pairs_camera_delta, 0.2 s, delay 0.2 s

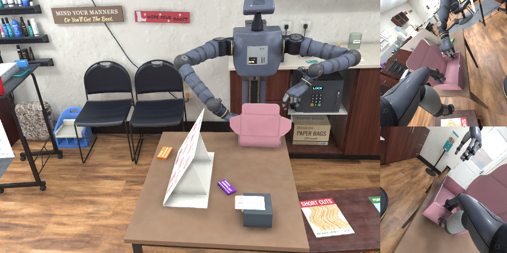R 274 29 1910, 25 85 46, 96 -14 -26, 4, tips 16 40 122, 24 60 125, 6 60 124, -10 44 55, -22 42 51. L 541 -110 1847, -1 88 48, 94 -16 31, 65, tips 15 -7 124, 23 -88 125, 6 -87 125, -10 -40 66, -21 -39 60. Base. Camera 1828, -6 -87 -49

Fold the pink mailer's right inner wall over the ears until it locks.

R: position x=+14 y=-3 z=+8 rotation rx=+0.3 ry=+1.8 rz=+1.1 grip=-4 thumb thumb_x=+1 thumb_y=+15 thumb_z=-5 index index_x=-2 index_y=-8 index_z=-3 middle middle_x=-1 middle_y=-6 middle_z=-2 ring ring_x=+0 ring_y=+0 ring_z=+1 little little_x=+0 little_y=+0 little_z=+0 | L: position x=+0 y=+0 z=+0 grip=+1 thumb thumb_x=+0 thumb_y=+0 thumb_z=+0 index index_x=+0 index_y=+0 index_z=+0 middle middle_x=+0 middle_y=+1 middle_z=+0 ring ring_x=+0 ring_y=+0 ring_z=+0 little little_x=+0 little_y=+0 little_z=+0 | base forward=+0 left=+0 turn_left=+0.0
